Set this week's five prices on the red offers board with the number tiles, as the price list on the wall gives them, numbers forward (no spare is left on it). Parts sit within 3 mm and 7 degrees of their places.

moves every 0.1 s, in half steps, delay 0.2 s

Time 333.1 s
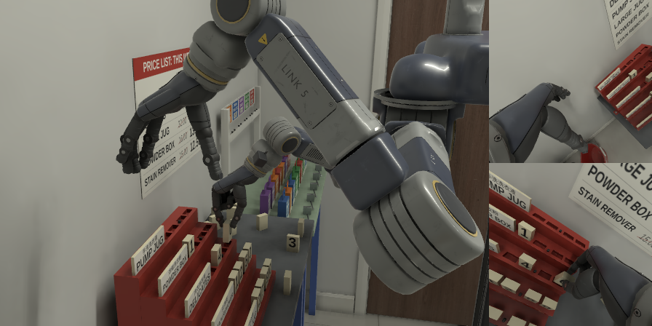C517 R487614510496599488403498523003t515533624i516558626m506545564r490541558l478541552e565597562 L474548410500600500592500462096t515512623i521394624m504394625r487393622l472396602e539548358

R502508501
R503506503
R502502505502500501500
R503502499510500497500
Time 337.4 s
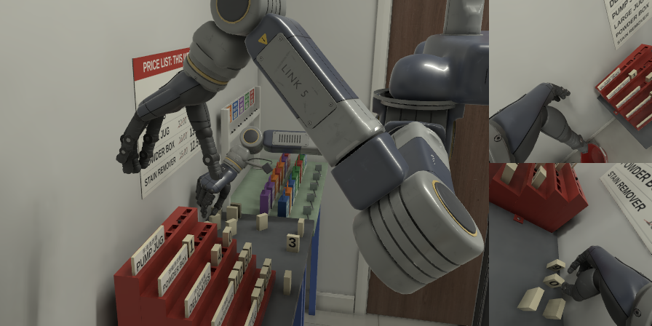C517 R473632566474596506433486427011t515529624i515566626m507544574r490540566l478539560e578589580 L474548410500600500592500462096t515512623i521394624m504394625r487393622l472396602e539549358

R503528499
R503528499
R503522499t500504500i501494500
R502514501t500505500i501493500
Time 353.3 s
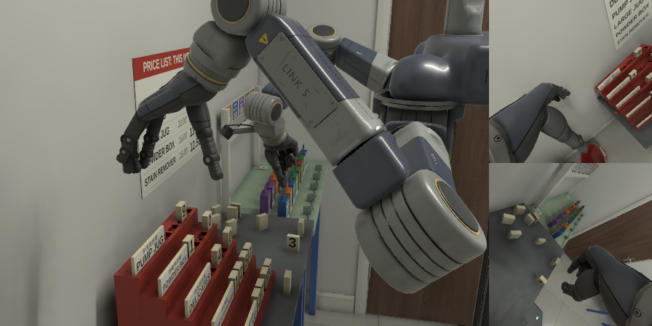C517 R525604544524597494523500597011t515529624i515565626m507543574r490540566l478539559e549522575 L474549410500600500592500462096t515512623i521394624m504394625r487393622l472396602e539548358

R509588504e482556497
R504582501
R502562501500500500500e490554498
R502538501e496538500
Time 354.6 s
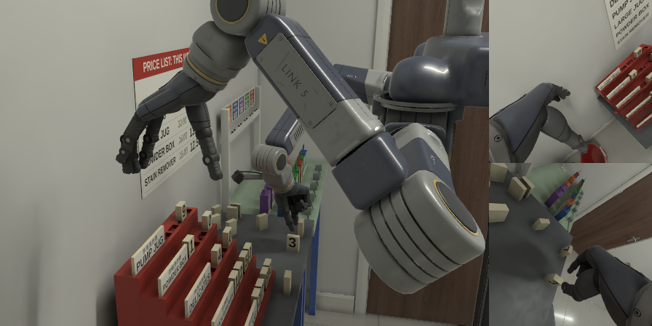C517 R529631546523597492533500594011t515529624i515565626m507543574r490540566l478539559e546539576 L474549410500600500592500462096t515512623i521394624m504394625r487393622l472396602e539548358

R501522498
R502528501
R504528501
R504524501t500503500i501495500
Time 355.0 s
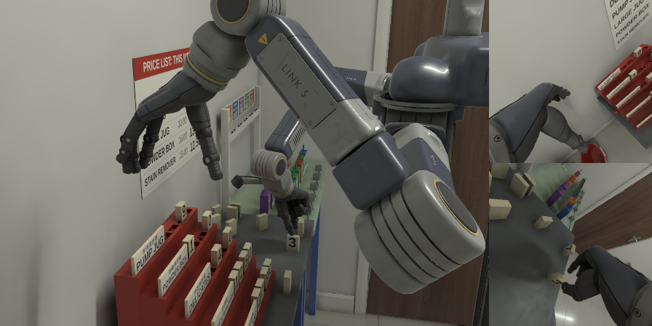C517 R529635546523597492533500594011t515529624i515565626m507543574r490540566l478539559e546541575 L474549410500600500592500462096t515512623i521394624m504394625r487393622l472396602e539548358

R502516501t500505500i501494500
R502510501i501494500
Rt499504500i500494500
Rt500499500
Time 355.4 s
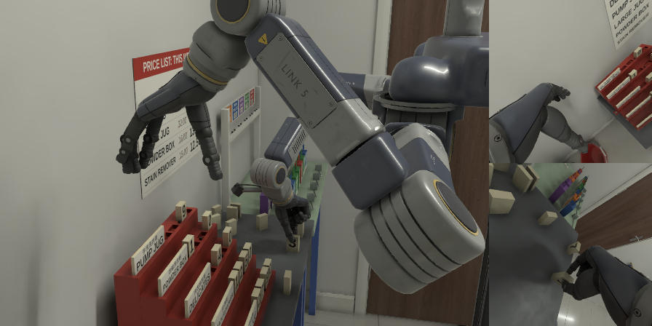C517 R529640546523597492533500594004t515533624i516560626m507543574r490540566l478539559e545545574 L474549410500600500592500462096t515512623i521394624m504394625r487393622l472396602e539548358

Rt500504499i500495498m500500499r500500499
R500496500t501508498i501493497m500500497r500500497l501500497
R493484491501492503500
R480468479501482503500t501510498i501493498m500500497r500500497e484476481
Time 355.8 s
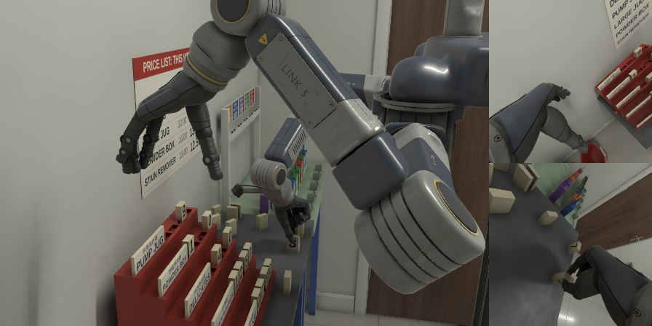C517 R529640546523597492533500594004t515532625i516558626m507543574r490540566l478539559e545546574 L474549410500600500592500462096t515512623i521394624m504394625r487393622l472396602e539548358

R459444458501466503500t501509498m500500497r500500497l501501497e471460460
R437420438501448503500i501492498m500500497r500500497e464446445
R420408420500432504500t501507498m500500497r500500497e464442434
R410404412500424506500m500500497r500500497l500500498e471440432
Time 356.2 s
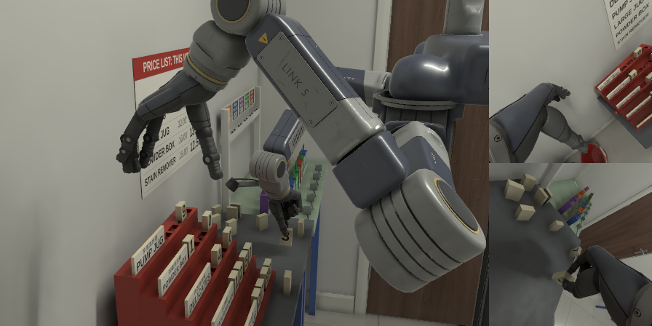C517 R522631539522598497514500599002t515534625i516559626m507544570r490540562l479540555e541540570 L474549410500600500592500461096t515512623i521394624m504394625r487393622l472396602e539548358

R407406409500420506500e482440439
R407410409500418506500m500500497r499501498l500501499e490446449
R407430409497418507500e494460457
R408454411495418507500e495478465
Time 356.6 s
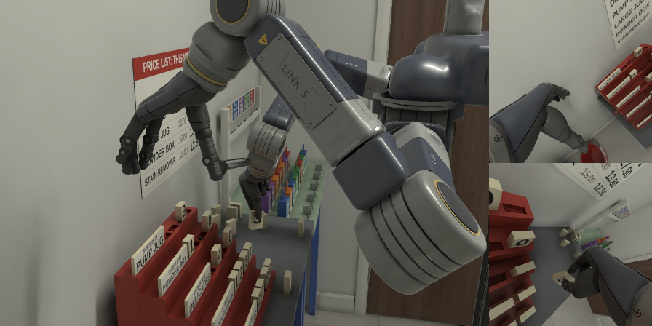C517 R501610520516598509456499590003t515534625i516558626m507544567r491540559l479540553e535527555 L474549410500600500592500462096t515512623i521394624m504394625r487393622l472396602e540548358

R410478414496420505500e492498473
R414494420494426504500m500501499r500501499l500500499e489512478
R431504436494442504500e491518485
R450508454496458505500e491522490
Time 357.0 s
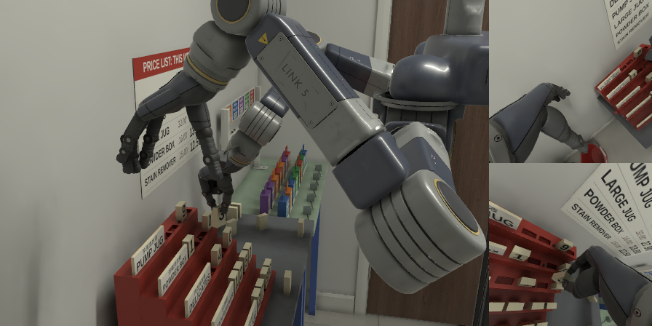C517 R478601497505599513409499542003t515534625i516558626m507544565r490541558l479541553e533522546 L474548410500600500592500462096t515512623i521394624m504394625r487393622l472396602e539548358

R473516476497476503500e493520495
R492524493497490501500
R502520501
hold
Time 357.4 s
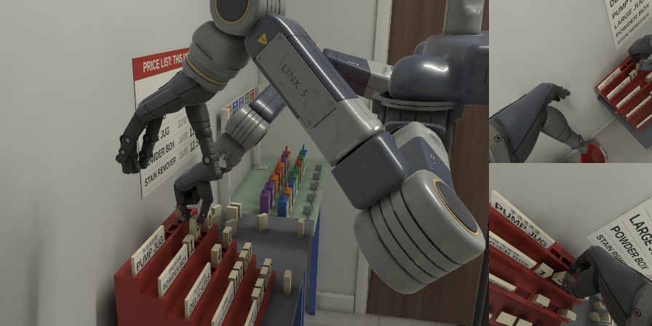C517 R470604490501599512403498522003t515534625i516558626m507545564r490542557l478541552e532526544 L474549410500600500592500462096t515512623i521394624m504394625r487393622l472396602e539548358

hold
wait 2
R502502501
R500504500499500497500
R500508500497502497500
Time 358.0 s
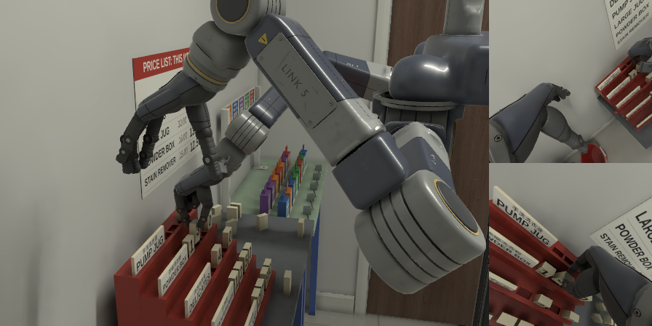C517 R470605490501599512403498522003t515534625i516558626m507545564r490542557l478541552e532526544 L474549410500600500592500462096t515512623i521394624m504394625r487393622l472396602e539548358

R502510501
R504506501500500500500
R502502505
R503502503504500500500
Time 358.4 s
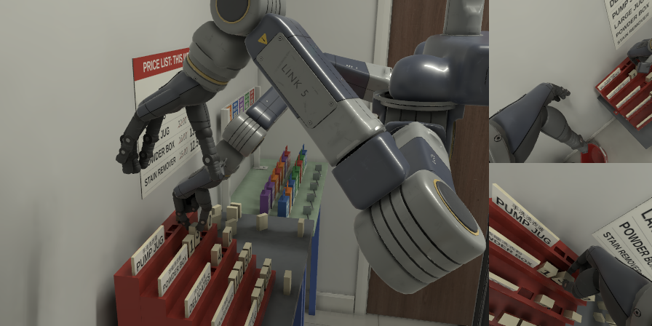C517 R470607490502599511403500523003t515534625i516558626m507545564r490542557l478541552e531528544 L474549410500600500592500462096t515512623i521394624m504394625r487393622l472396602e539548358

R503504499512500498500
R501506492517500496500
R501508492515500495500
R502508494510500497500
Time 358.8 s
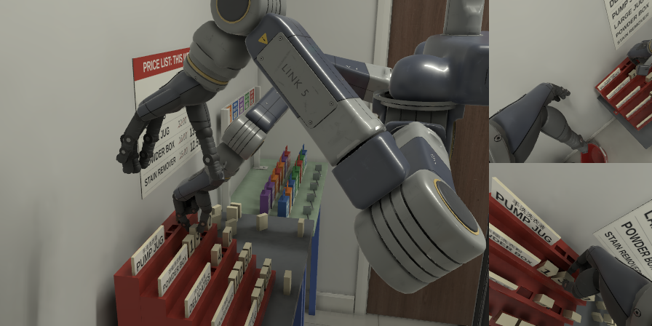C517 R470608490503599517403500523003t515533625i516558626m507545564r490542557l478541552e530529539 L474548410500600500592500462096t515512623i521394624m504394625r487393622l472396602e539548358

R503506499
hold
hold
hold
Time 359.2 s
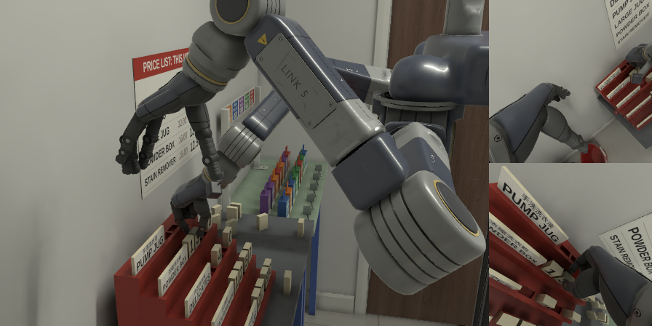C517 R470610489505597523403500523003t515533625i516558626m507545564r490542557l478541552e529530536 L474549410500600500592500462096t515512623i521394624m504394625r487393622l472396602e539548358

hold
R502502501t500504499i501496499
Rt500501500i500499500
Rt500499500i500501500
Rt500497500i499503500
R503498503t500496500i499504500
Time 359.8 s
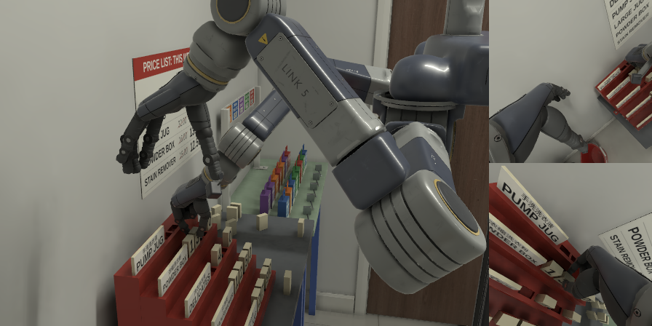C517 R470610489505597523403500523004t515533625i516559626m507545564r490542557l478541552e529531536 L474548410500600500592500462096t515512623i521394624m504394625r487393622l472396602e539548358

R504494501t500495500i499507500m500500502r500499502l500500501
R504480501t500498500i499505500m500501504r500500503l501498503e501486496
R504470506500496500500m499499507r500499504l500498505
R513466522497482501500i500500499m499500504l500500504
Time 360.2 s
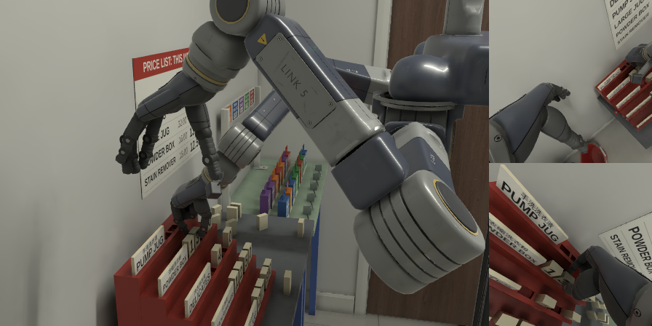C517 R470609489505597522403500523011t515528625i515564626m507545565r490541558l478541552e530529536 L474549410500600500592500462096t515512623i521394624m504394625r487393622l472396602e539548358

R524468546496464500500r500500502l500500502
R538482582494442500500m500500502r500500502l501500502e554462629
R548494601492426499500m500500502r500500502l501499503e581466651
R548498590493432497500m500500502r500500502l500500502
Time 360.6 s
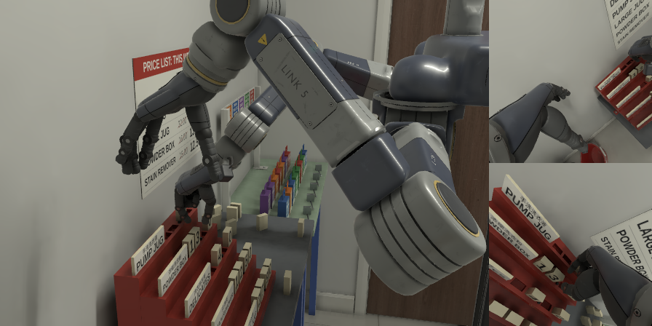C517 R473602496501598521400500503012t515528625i515565625m506545570r490541562l478540557e536522555 L474549410500600500592500462096t515512623i521394624m504394625r487393622l472396602e539548358

R537498569494446498500m500500502r500500502e573486587
R531500558496452499500r500500502l500500501e563486562
R529500557496454499500e562502560
R526500558495456496500m500499501e560524561
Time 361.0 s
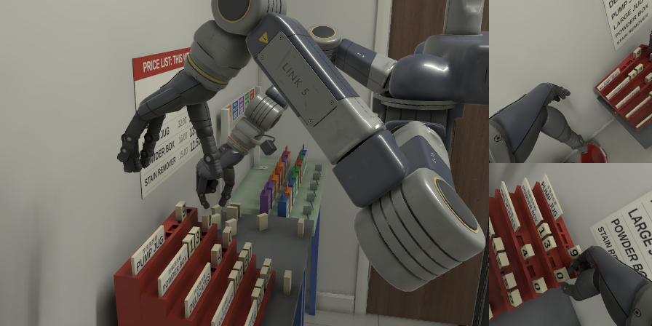C517 R481602515493599515410500456012t515528625i515565625m506544573r490541565l478539559e553517577 L474548411500600500592500461096t515512623i521394624m504394625r487393622l472396602e539548358

R526500558497458497500e553544556
R527500556496458499500e555566557
R528500554497458497500e550578548
R527498556497456497500e543578537
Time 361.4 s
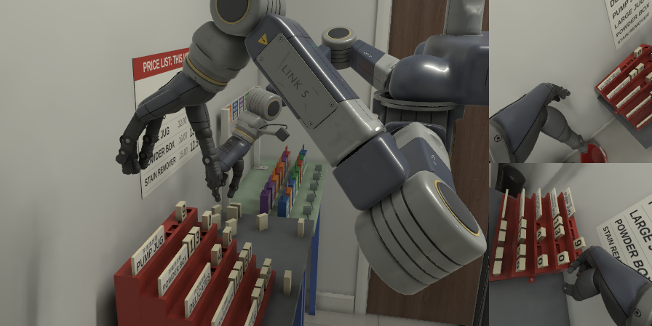C517 R486602525491599511426501433011t515528625i515565625m506543574r490541566l478539560e563522587 L474549410500600500592500462096t515512623i521394624m504394625r487393622l472396602e539548358

R532498571498444495500e537574526
R540500587499432493500e525564512
R547500599499424493500e507546505
R550500611499412491500e482524491
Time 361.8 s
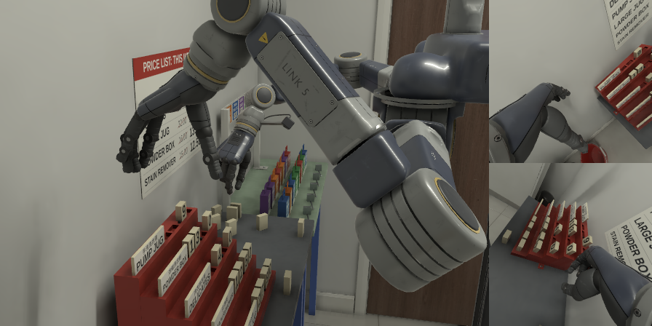C517 R492602539491599505454500411011t515528625i515565625m506543574r490541566l478539560e574538596 L474548410500600500592500462096t515512623i521394624m504394625r487393622l472396602e540548358

R554506619502406490500e460508482 Le495500502
R554520617504406491500e447500476
R547538603504416491500e448506473
R534562576505438493500e452518474
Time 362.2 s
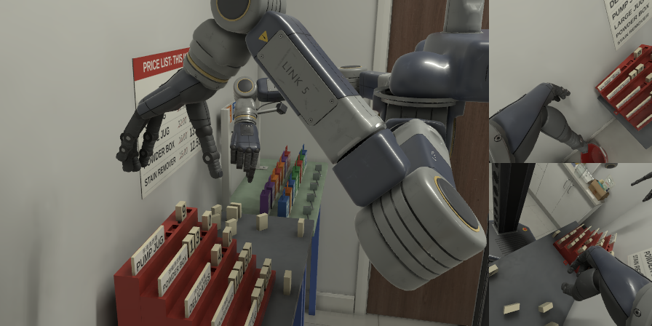C517 R504604566496600499524500403011t515528625i515565625m506543574r490541566l478539560e570546594 L474549410500600500592500462096t515512623i521394624m504394625r487393622l472396602e539549358

R524586548507460494500e462532476
R514596525506480496500e470542477
R505586509e476542480
R501560503
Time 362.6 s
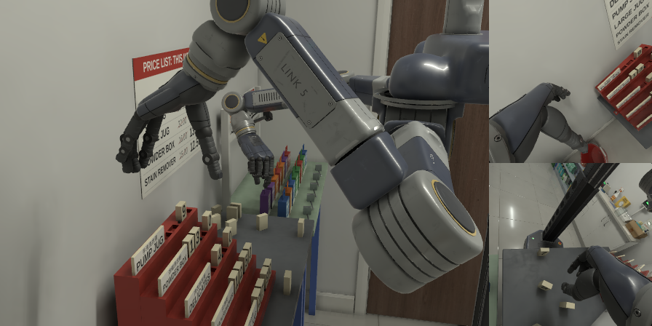C517 R510616580500600499559499420011t515528625i515565625m506543574r490541566l478539560e564550590 L474548410500600500592500462096t515512623i521394624m504394625r487393622l472396602e539549358

R502536501502498501500
R503516499
hold
hold
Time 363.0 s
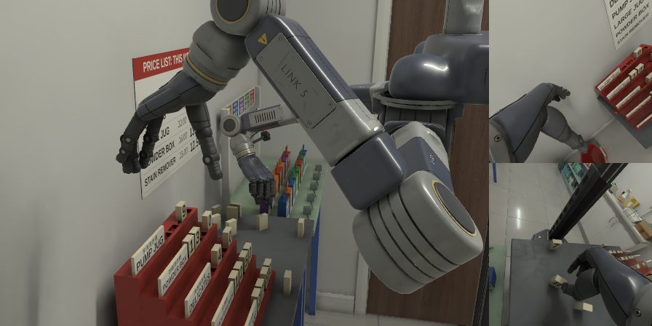C517 R510631581501600500562499422011t515528625i515565625m506543574r490541566l478539560e560557587 L474549410500600500592500462096t515512623i521394624m504394625r487393622l472396602e539549358

R502504501
R503512499
R503522499
R503528499
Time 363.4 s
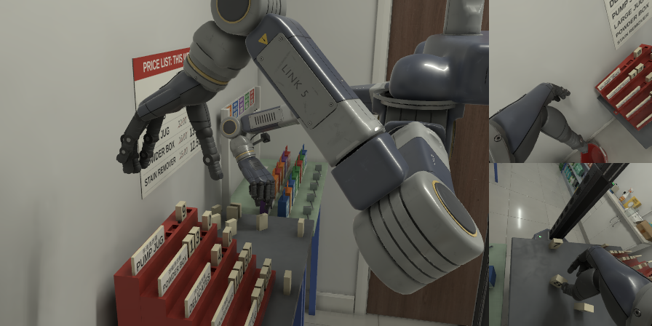C517 R510632581501600500562500422011t515528625i515565625m506543574r490541566l478539560e560558587 L474548410500600500592500462096t515512623i521394624m504394625r487393622l472396602e539549358

R503528499
R503522499
R503512499
Re504518495
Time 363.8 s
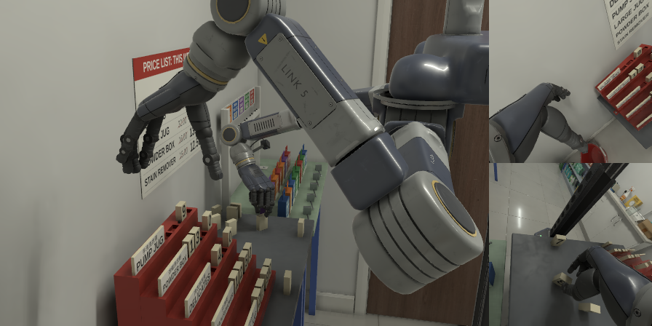C517 R510637581501600500562500422011t515528625i515565625m506543574r490541566l478539560e559561585 L474548410500600500592500462096t515512623i521394624m504394625r487393622l472396602e539549358

Re504526495
Re505524493
Rt500506499i500496500
R503504499
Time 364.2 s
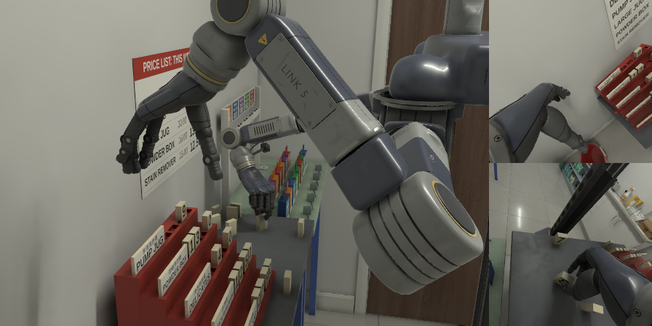C517 R510639581501600500562500422011t515528625i515565625m506543574r490541566l478539560e560565584 L474549410500600500592500462096t515512623i521394624m504394625r487393622l472396602e539549358

R502506501t500506500i500496500
Rt500504500i500496500
Rt500503500i500496500
R503498499t500501499i500498499
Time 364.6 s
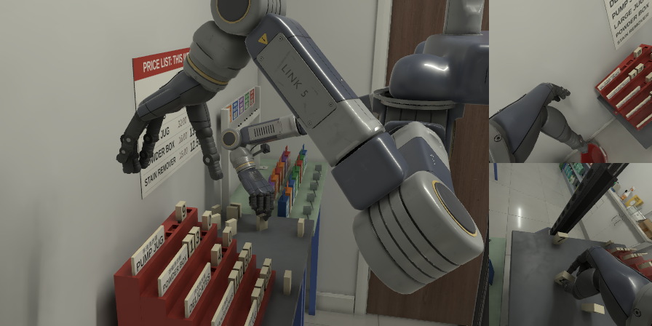C517 R510640581501600500562500422004t515534624i515562625m506543574r490541566l478539560e560567584 L474548410500600500592500462096t515512623i521394624m504394625r487393622l472396602e539549358

R501492496500504500500t501506498i501495498m500500498r500500499l501500498
R495480485500518500500t501507498i501494498m500500497r500500497
R486462466501536498500l501500497
R472438437501562498500m500500497r500500497l501500497
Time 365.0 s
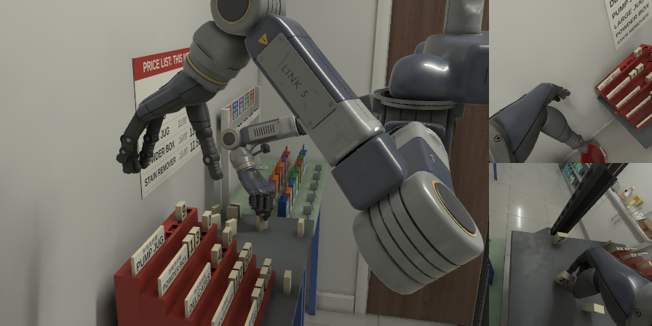C517 R510639580501600500561500421003t515534624i516560625m506543574r490541566l479539560e560566584 L474548410500600500592500462096t515512623i521394624m504394625r487393622l472396602e539549358

R459420414501584496500i501494498m500500497r500500497
R453412401500594496500m500500497l500500498
R452410394498594495500m500500497r500500497l500500498
R453414397497592497500e524490516
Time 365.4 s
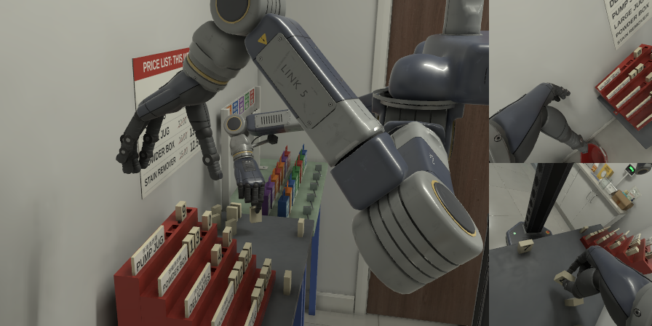C517 R504627568503600501521500402002t515535624i516560625m507543570r490540562l479539556e568566589 L474548410500600500592500461096t515512623i521394624m504394625r487393622l472396602e539549358

R453418403497588497500m500500497r500501498l500501498e514476514
R458424407496582499500e496466509
R461432415496576499500e481456503
R463438420498572499500m500501499r499501499l500501499e468442498
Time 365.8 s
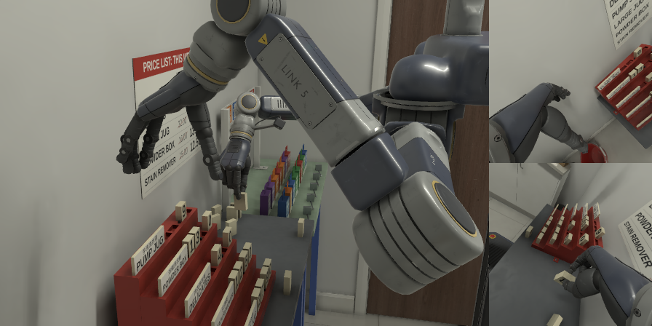C517 R492606543506600496447500415002t515535624i516560625m507544566r490541559l479540553e572562593 L474548410500600500592500462096t515512623i521394624m504394625r487393622l472396602e539549358

R465446421497570501500e455436488
R467462422496568500500e447460476
R466472424496568500500e433496458
R466482424496572500500e421512440
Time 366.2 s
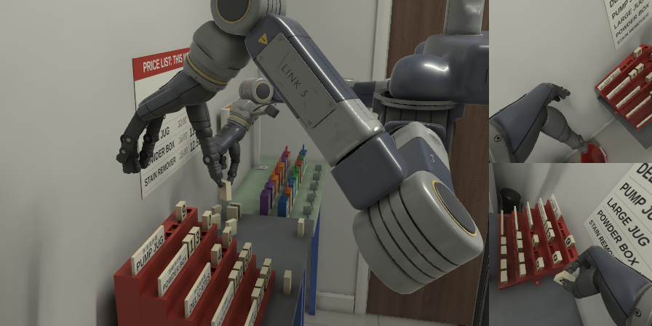C517 R484594527504600493414499449002t515535624i516560625m507544565r490542558l478541553e566552592 L474549410500600500592500462096t515512623i521394624m504394625r487393622l472396602e539549358

R466502424495578502500
R470526436495568502500
R482554460497544501500
R494566483499524502500
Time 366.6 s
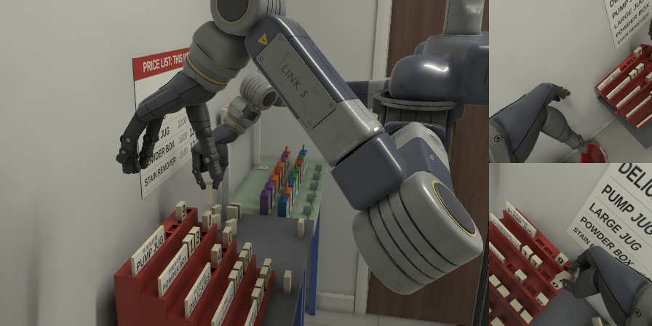C517 R476591509498599489400499501002t515535624i516560625m507544565r490542558l478541552e550551579 L474549410500600500592500462096t515512623i521394624m504394625r487393622l472396602e539549358

R501552496e494520487
R504530501e501510498
R503512503
hold
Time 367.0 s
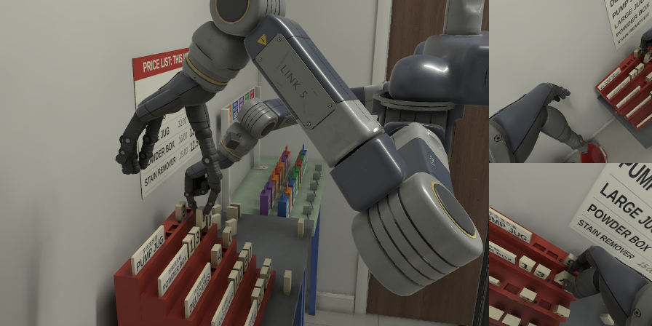C517 R473603503495599488403498523002t515535624i516560625m507544565r490542558l478541552e544556571 L474548410500600500592500461096t515512623i521394624m504394625r487393622l472396602e539548358

hold
hold
hold
hold
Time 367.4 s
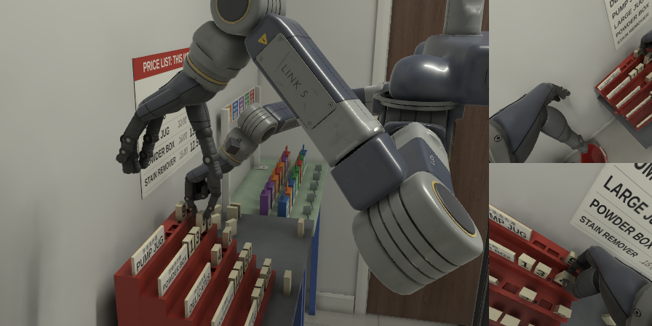C517 R473605503495599488403498522002t515535624i516560625m507544565r490542558l478541552e544557571 L474549410500600500592500462096t515512623i521394624m504394625r487393622l472396602e539549358

R504498501499500497500
R505498498500502496500
R505500498
R503504499
R502508501
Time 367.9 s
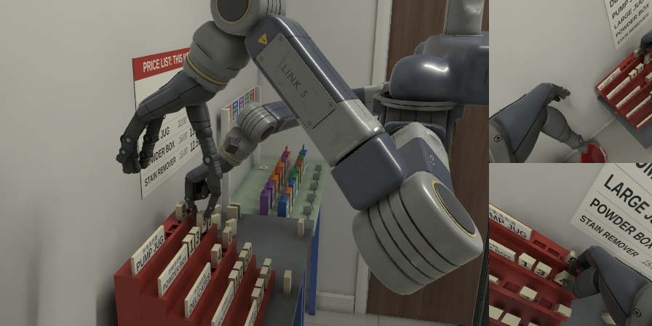C517 R474605503497599488403499523002t515535624i516560625m507544565r490542558l478541552e544557571 L474548410500600500592500462096t515512623i521394624m504394625r487393622l472396602e539549358

R504508501
R503506503498500499500
R504504506
R503502503504500500500
